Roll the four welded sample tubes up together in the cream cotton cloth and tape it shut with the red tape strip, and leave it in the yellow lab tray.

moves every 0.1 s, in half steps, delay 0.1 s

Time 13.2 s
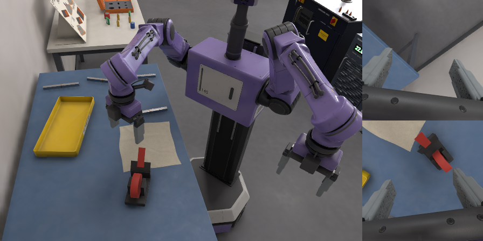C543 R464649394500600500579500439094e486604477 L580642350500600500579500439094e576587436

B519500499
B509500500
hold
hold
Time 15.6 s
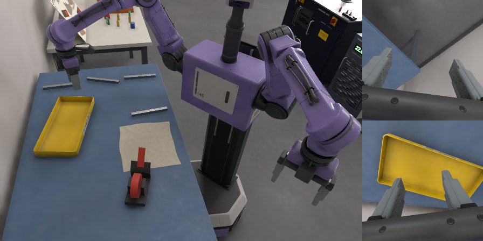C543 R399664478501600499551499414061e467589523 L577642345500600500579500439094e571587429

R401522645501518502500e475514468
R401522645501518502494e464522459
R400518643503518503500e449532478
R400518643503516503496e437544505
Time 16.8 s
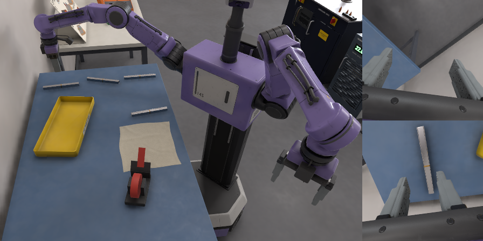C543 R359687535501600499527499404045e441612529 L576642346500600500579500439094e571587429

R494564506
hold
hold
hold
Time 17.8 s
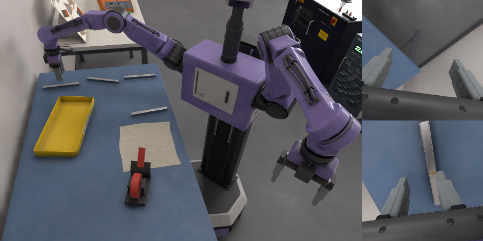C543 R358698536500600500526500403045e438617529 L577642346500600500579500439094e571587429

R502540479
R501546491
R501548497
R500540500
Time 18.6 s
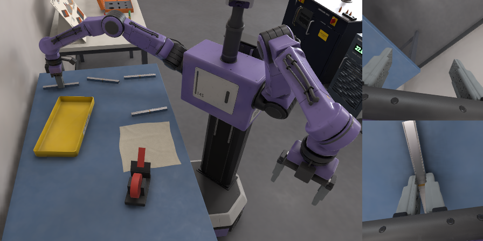C543 R358708532500600500527500404014e435621527 L577642345500600500579500439094e571587429

hold
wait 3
R500482500
R506462500
R535444504500506500500
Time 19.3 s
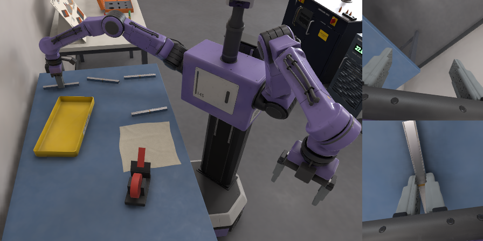C543 R358708532500600500527500404015e435621527 L577642345500600500579500439094e571587429

R572440509500514500500
R607448514500522500500
R627462518500528500500e584394482
R639476521499530498500e585406458
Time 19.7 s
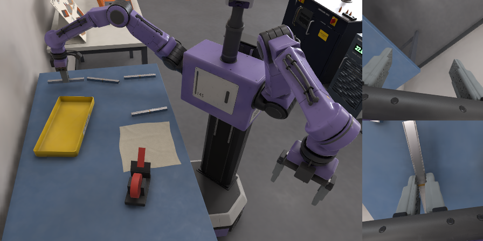C543 R368699533499600500521500402015e442610527 L577642345500600500579500439094e571587429

R641484522501530497500e582420434
R641486522501532497500e578434416
R639484521501532497500e577446417
R619486517499532498500e564462425
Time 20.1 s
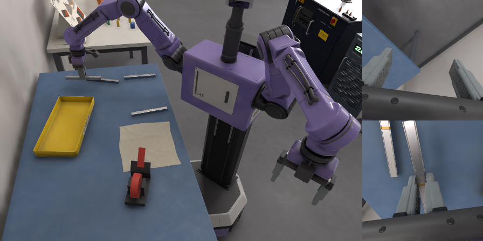C543 R389697536499600500505500400015e455596519 L576642345500600500579500439094e571587429

R595490514499530498500e548476439
R559494508499522498500e528488457
hold
R511500501500506500500
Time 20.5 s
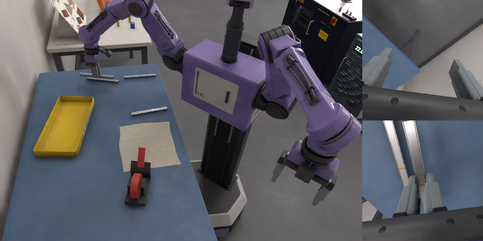C543 R403695539500600500490500400015e464591510 L577642345500600500579500439094e571587429

hold
hold
hold
R509522508
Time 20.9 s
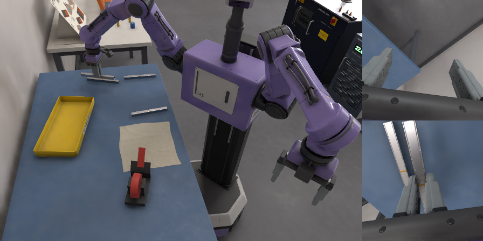C543 R404695539499600500488500401015e465591508 L577642345500600500579500439094e571587429

R512546513
R515564514
R509564510
R506550505
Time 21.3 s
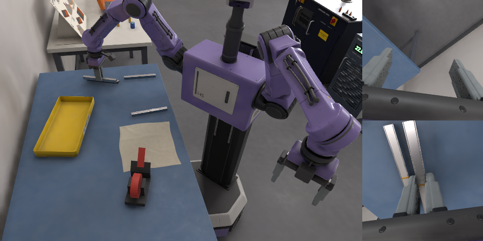C543 R406702540500600500488500401015e462592510 L577642345500600500579500439094e571587429

R503532501
R503516501
R502508499500500500510
R500504500500500500506
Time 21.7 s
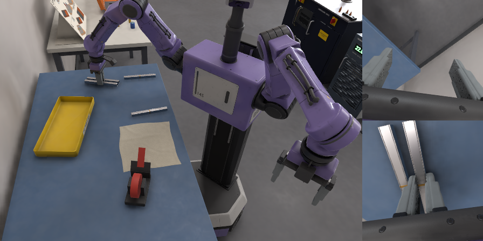C543 R406707541499600500489500401019e459594511 L577642345500600500579500439094e571587429

R500500500
R500484500
R501468502
R502462506
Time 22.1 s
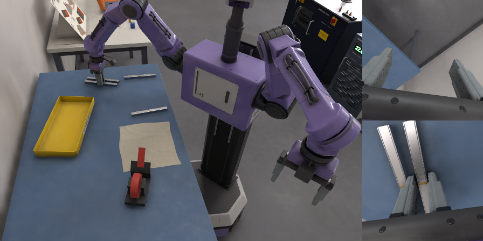C543 R406707540500600500489500401021e459594511 L576642345500600500579500439094e571587429

R504466511
R504478518
R503488522500500500540
R502496518500500500540
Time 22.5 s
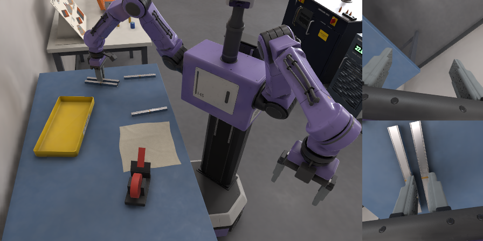C543 R406702542499600500489500401021e462592511 L577642345500600500579500439094e571587429

R502504512500500500534
R502516506
R501526502
R500534500
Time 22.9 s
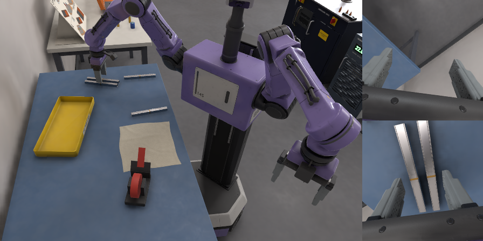C543 R407703544499600500489500401062e461592513 L577642345500600500579500439094e571587429

R500534500
R500528500
R500518500500500500460
R502508499500500500460
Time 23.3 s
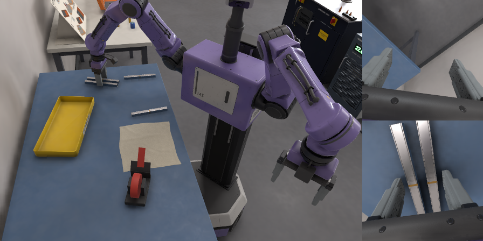C543 R407708544500600500489500401062e459593514 L576642345500600500579500439094e571587429

R500502500500500500460
R500500500500500500470
hold
hold
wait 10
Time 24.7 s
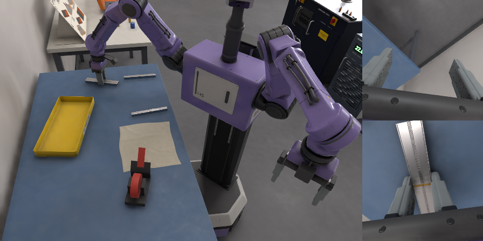C543 R407708544500600500489500401030e458594514 L577642345500600500579500439094e571587429

hold
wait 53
R502480499
R503456495
R502430472e545478463
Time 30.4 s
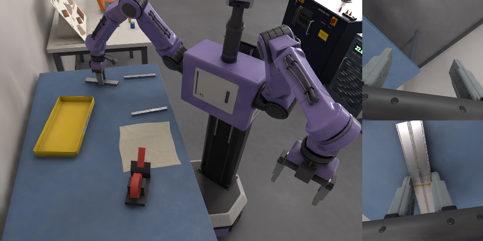C543 R407708544500600500489500401030e458594514 L577642345500600500579500439094e571587429

R504416440
R505430404
R507450376500494500500
R506474360500476500500
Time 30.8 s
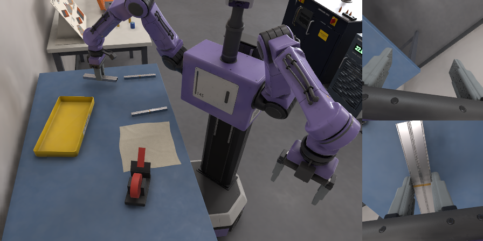C543 R407697537499600500488500401030e466590507 L577642346500600500579500439094e571587429

R507488351499456498500
R511496350499438498500
R517498348499430498500
R528498349498428501500e542496466
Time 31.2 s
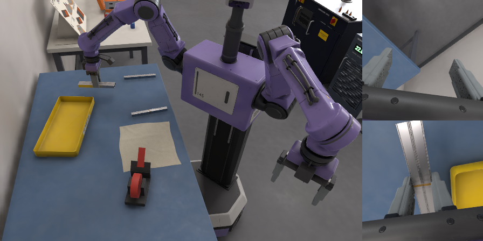C543 R408694516500600500506500400030e474589499 L576642345500600500579500439094e571588429

R536498350498426501500
R548498353498426501500
R558498358498426501500
R568498363500426500500
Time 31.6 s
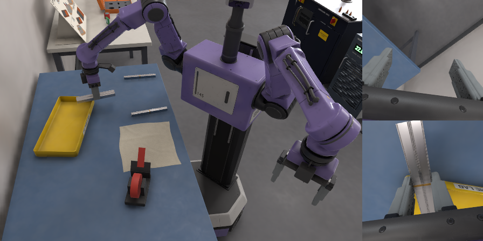C543 R413694493500600500543500410030e480588493 L576642345500600500579500439094e571587429

R578498368499426498500
R583498371499426498500e550496484
R587500372497426499500e548498485
R594498378497426499500
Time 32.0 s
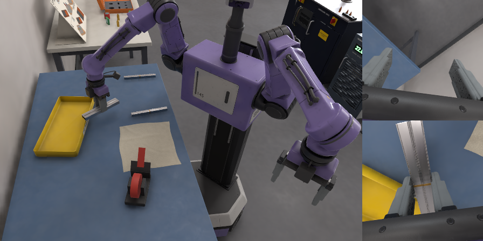C543 R424694472500600501574500433030e488588491 L577642345500600500579500439094e571587429

R600500384497426499500
R612498395500426500500e533490513
R622498409500426500500e522484529
R631498425498426501500e519482540
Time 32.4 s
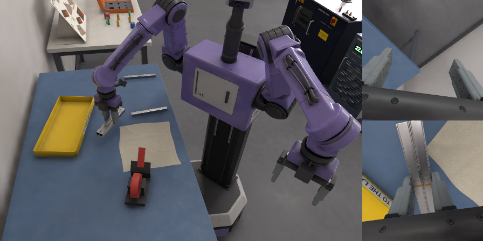C543 R439694455500600500594500466030e495587489 L577642345500600500579500439094e571587429

R640498439497426499500e518482543
R645500454497432499500e499482551
R644504463499442498500e482484548
R621512472499460498500e480490529
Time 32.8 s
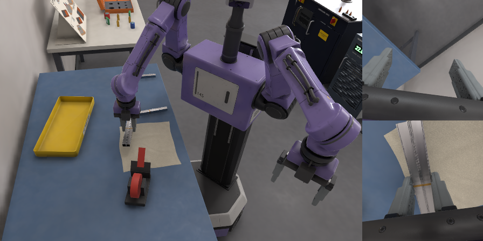C543 R459694444499600500600501504030e498585495 L577642345500600500579500439094e571587429

R592516479
R556514486
hold
hold
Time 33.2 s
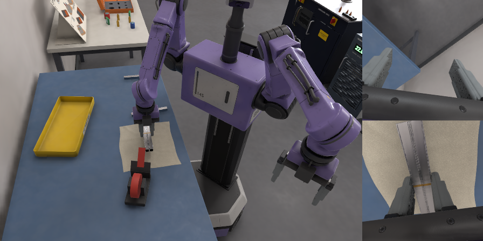C543 R475697441500600500598500521030e496584498 L577642345500600500579500439094e571587429

hold
hold
hold
hold
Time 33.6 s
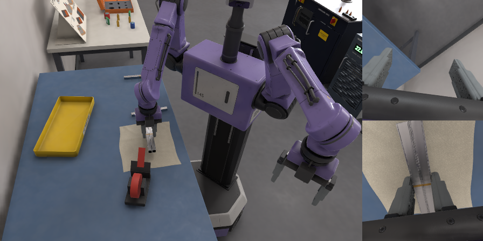C543 R477697441500600500598500521030e496584498 L577642345500600500579500439094e571587429

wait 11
R503518501500498500500
R503538501
R503552501
R502550499
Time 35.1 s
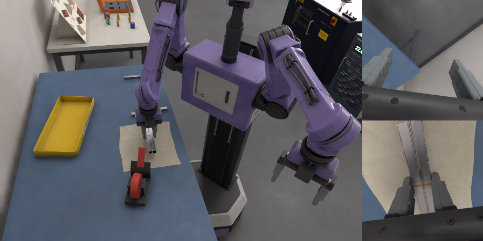C543 R477699441500600500598500522030e496584496 L577642345500600500579500439094e571587429

R500538500
R501526502
R501514502
R501508502498500501515
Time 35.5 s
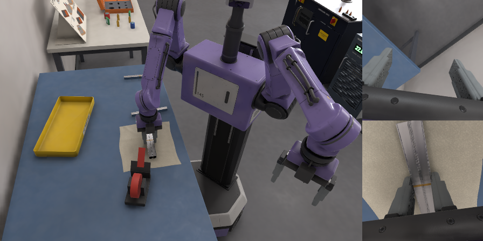C543 R477706441500600500598500522030e494586491 L577642345500600500579500439094e571587429

R500502500
hold
hold
R500500500
hold
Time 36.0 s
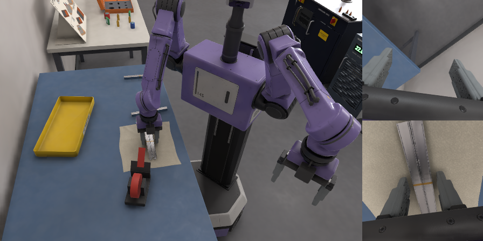C543 R477707441500600499598500522045e494587491 L577642345500600500579500439094e571587429

hold
R500484500
R500464500
R500440500
R500426500e507480556
R500438500e502484546
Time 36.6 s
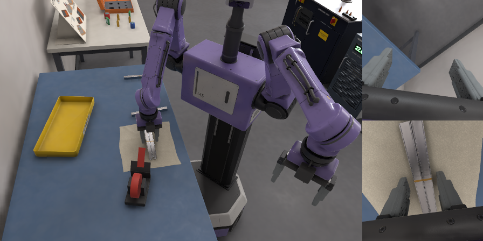C543 R477703441500600499598500522045e495585494 L577642345500600500579500439094e571587429

hold
hold
hold
hold
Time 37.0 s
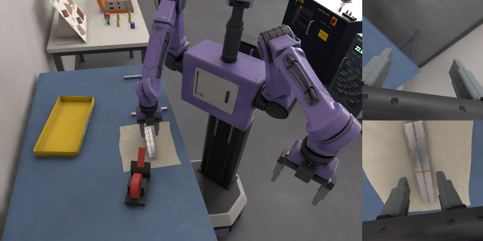C543 R477696441500600499598500522045e495583500 L577642346500600500579500439094e571587429

hold
B501500499
B499500491
B495500477
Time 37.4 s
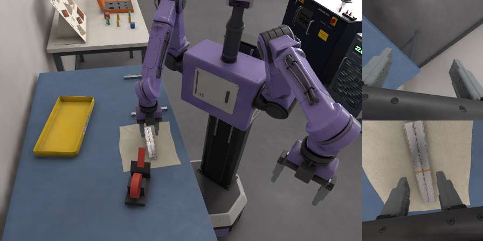C543 R477695441500600499598500522045e495583500 L577642345500600500579500439094e571587429

R499500503 L498500501 B491500460
L497496505 B489501446
R498498507 B487501435
B485501429
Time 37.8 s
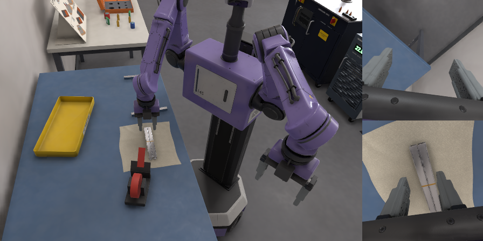C543 R474695452500600500599500512045e497583508 L563642346500600500573500431094e566587431

L498500501 B485501428
L500500500 B485501430
B486501436
B488501447
